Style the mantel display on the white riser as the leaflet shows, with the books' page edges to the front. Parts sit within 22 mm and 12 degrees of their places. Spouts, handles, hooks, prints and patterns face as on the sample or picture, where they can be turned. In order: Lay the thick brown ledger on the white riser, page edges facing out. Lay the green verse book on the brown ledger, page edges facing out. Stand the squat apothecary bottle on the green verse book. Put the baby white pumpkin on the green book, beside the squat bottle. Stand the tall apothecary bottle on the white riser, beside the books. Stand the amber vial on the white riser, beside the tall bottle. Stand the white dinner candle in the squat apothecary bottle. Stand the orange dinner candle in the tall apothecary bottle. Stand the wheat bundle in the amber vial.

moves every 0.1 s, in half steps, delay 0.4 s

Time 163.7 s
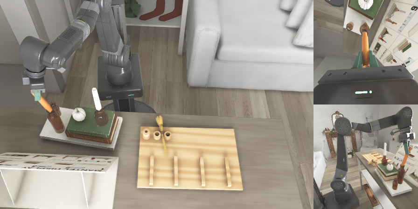C554 R391725420474596490535500406018e444677509

R503532501
R500528500500500500500
R500518500
hold
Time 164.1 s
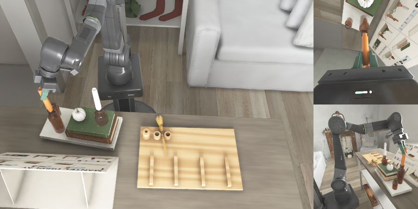C554 R395727422460590485535500406018e448675517

R499518498
hold
R499518498501500497526
R499512498
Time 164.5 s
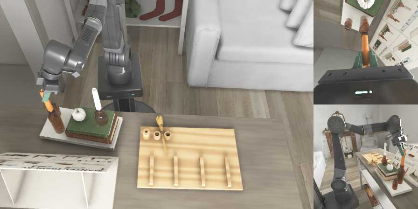C554 R396729422459590485535500406018e448675518

R503502501500500500500
R503498501
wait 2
R502498504
R507484505
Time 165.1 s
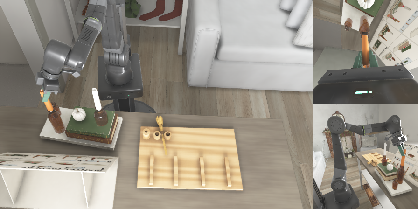C554 R396729422459590485535500406026e448675518

R515466508
R529440512
R538418516500498500500
R546424523504486503500
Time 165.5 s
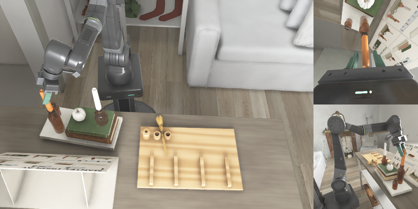C554 R396729422459590484535500406044e448675519

R549448529509470504500
R552470531513458507500
R552482531515452508500
R552490530516450510500
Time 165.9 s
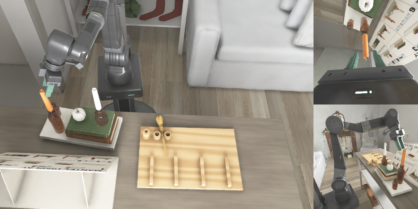C554 R400720424459590484535500406044e449674522

R551494525516450510500
R553494524514452509500
R554496521514452509500
R556500520514450510500
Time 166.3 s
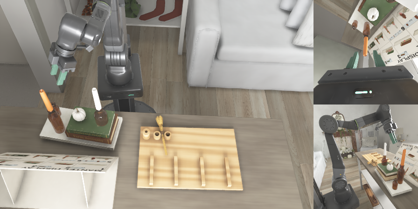C554 R412709431460589480560510421044e451674531

R557502518514450510500
R558504515514452510500
R557506513514452510500
R556510512513450511500
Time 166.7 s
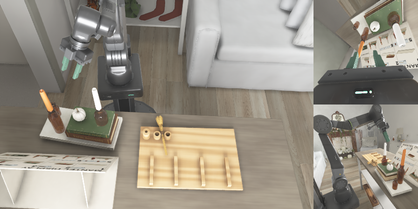C554 R422708435461589476581521446044e451673540

R556512512513450511500
R557514511513452511500
R558516508514452513500
R555518505512452514500
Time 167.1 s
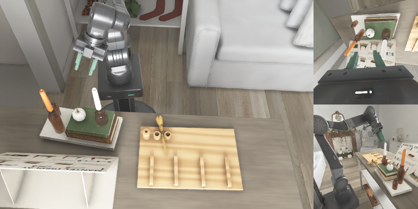C554 R437709439464588471593534487044e448674546

R554522504511452512500
R554526504511450512500
R554528504512450514500
R553530502512452514500
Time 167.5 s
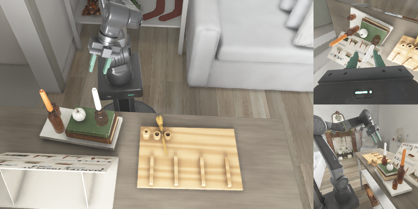C554 R449712442467588466587543525044e445674549

R551532498512452514500
R550534496510450515500
R548534497509450513500
R546536498509452513500
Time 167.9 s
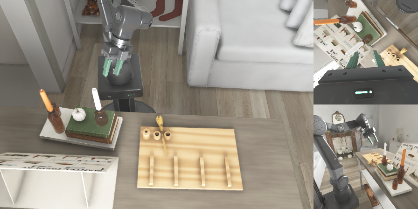C554 R461717443471588462566548558044e443674549

R544538497508452516500
R543540496508450516500
R543542496507450514500
R540544495507452514500
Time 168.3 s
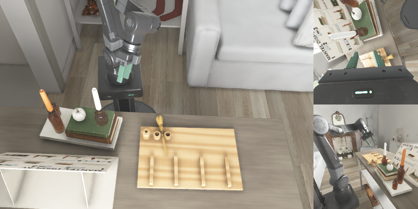C554 R472724442475588459534548581044e443674547

R539544493507452517500
R539544493507450517500
R537546494506450515500
R535548493506452515500
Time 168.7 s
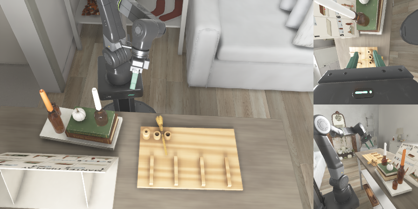C554 R481732442480588456501545589044e444674544

R532548492504452516500
R531550491504450516500
R529550491504450516500
R529550491502450517500
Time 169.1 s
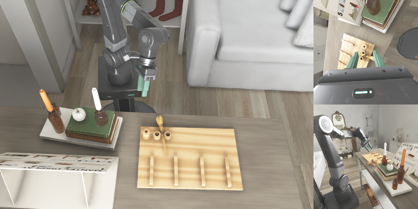C554 R490743440487588454458537583044e447674541

R529550491502450517500
R528552492502450517500
R527552491501452515500
R525552492501452515500
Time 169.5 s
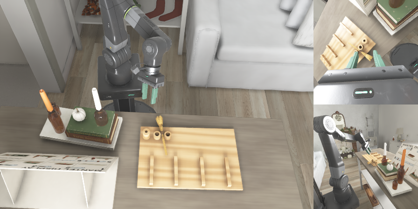C554 R497753438492588453430528565044e451673536

R523552492499450516500
R522552491499452516500
R520548492498454514500
R515538494499464512500
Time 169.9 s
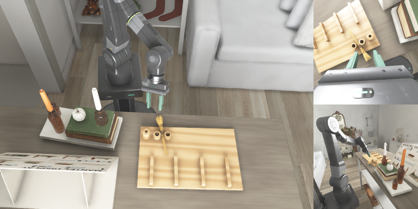C554 R504766436499588452406515530044e457674531

R510526497499476507500
R505512497499486503500
hold
hold
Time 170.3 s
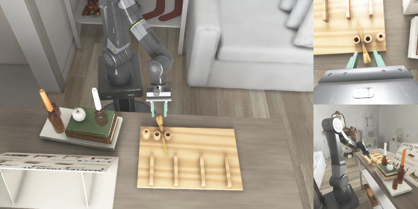C554 R509777434506588453400503494044e463675525

hold
R498500501
hold
R496500500
